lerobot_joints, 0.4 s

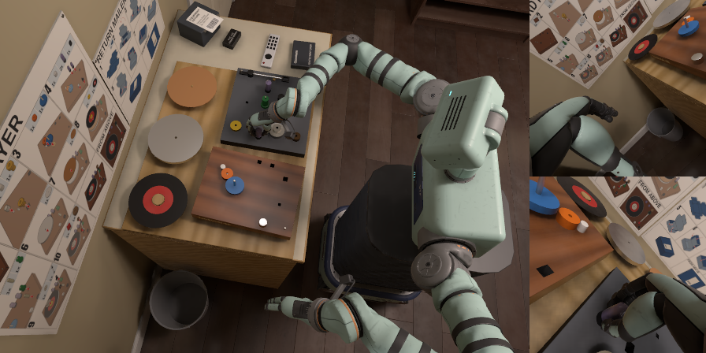R joints 76 58 -54 110 78 -98 95, 588 -159 66, 0 0 -100, 100 1 0, 14, tips 13 26 104, 20 52 105, 5 52 105. L joints 52 132 -33 133 112 -50 54, 430 359 192, 0 0 -100, -100 0 0, 81, tips 13 10 103, 18 -89 104, 3 -90 105. Torso joints 149. Base. Camera 521 422 1095, 2 -39 -92, -99 -16 4
{"right_j1.pos": 76.0, "right_j2.pos": 57.7, "right_j3.pos": -53.6, "right_j4.pos": 109.6, "right_j5.pos": 78.3, "right_j6.pos": -97.7, "right_j7.pos": 95.2, "right_grip.pos": 17, "right_thumb_x.pos": 12.6, "right_thumb_y.pos": 25.7, "right_thumb_z.pos": 104.4, "right_index_x.pos": 20.3, "right_index_y.pos": 51.9, "right_index_z.pos": 105.2, "right_middle_x.pos": 5.3, "right_middle_y.pos": 52.1, "right_middle_z.pos": 105.2, "left_j1.pos": 51.7, "left_j2.pos": 132.5, "left_j3.pos": -33.4, "left_j4.pos": 133.0, "left_j5.pos": 112.3, "left_j6.pos": -49.5, "left_j7.pos": 54.5, "left_grip.pos": 100, "left_thumb_x.pos": 12.7, "left_thumb_y.pos": 10.3, "left_thumb_z.pos": 103.3, "left_index_x.pos": 17.8, "left_index_y.pos": -89.0, "left_index_z.pos": 104.3, "left_middle_x.pos": 3.4, "left_middle_y.pos": -89.5, "left_middle_z.pos": 105.2, "t1.pos": 148.8, "forward.pos": 0.0, "left.pos": 0.0, "turn_left.pos": 0.0}

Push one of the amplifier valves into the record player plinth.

{"right_j1.pos": 77.9, "right_j2.pos": 58.3, "right_j3.pos": -53.1, "right_j4.pos": 109.8, "right_j5.pos": 81.2, "right_j6.pos": -99.4, "right_j7.pos": 95.6, "right_grip.pos": 1, "right_thumb_x.pos": 15.2, "right_thumb_y.pos": 45.5, "right_thumb_z.pos": 97.3, "right_index_x.pos": 18.3, "right_index_y.pos": 42.3, "right_index_z.pos": 102.3, "right_middle_x.pos": 5.2, "right_middle_y.pos": 43.1, "right_middle_z.pos": 101.1, "left_j1.pos": 51.8, "left_j2.pos": 132.5, "left_j3.pos": -33.5, "left_j4.pos": 133.0, "left_j5.pos": 112.3, "left_j6.pos": -49.5, "left_j7.pos": 54.4, "left_grip.pos": 100, "left_thumb_x.pos": 12.7, "left_thumb_y.pos": 10.3, "left_thumb_z.pos": 103.3, "left_index_x.pos": 17.8, "left_index_y.pos": -89.0, "left_index_z.pos": 104.3, "left_middle_x.pos": 3.4, "left_middle_y.pos": -89.5, "left_middle_z.pos": 105.2, "t1.pos": 148.8, "forward.pos": 0.1, "left.pos": 0.1, "turn_left.pos": 0.0}
